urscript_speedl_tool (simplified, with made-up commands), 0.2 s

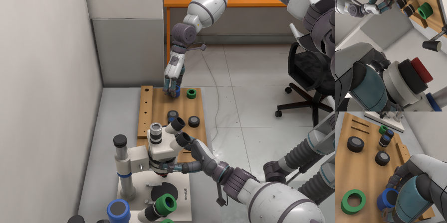R 29 995 1154, 0 100 0, -50 0 -87, 41, tips 21 26 153, 34 88 155, 8 87 154. L -9 827 654, -99 -10 3, -3 0 -100, 81, tips 21 -7 153, 34 -109 155, 9 -109 154. Base. Camera 1893, 0 70 71, 100 0 0

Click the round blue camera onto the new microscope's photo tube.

right: speedl(in_tool([0.002, 0.004, -0.043, 0.00, 0.00, 0.00]), a=5)
right: rq_move(199)
right: set_thumb([0.000, 0.000, 0.000])
right: set_index([0.000, 0.000, 0.000])
right: set_middle([0.000, 0.000, 0.000])
left: speedl(in_tool([0.000, 0.000, 0.000, 0.00, 0.00, 0.00]), a=5)
left: rq_move(112)
left: set_thumb([0.000, 0.000, 0.000])
left: set_index([0.000, 0.000, 0.000])
left: set_middle([0.000, 0.000, 0.000])
set_base([0.000, 0.000, 0.00])
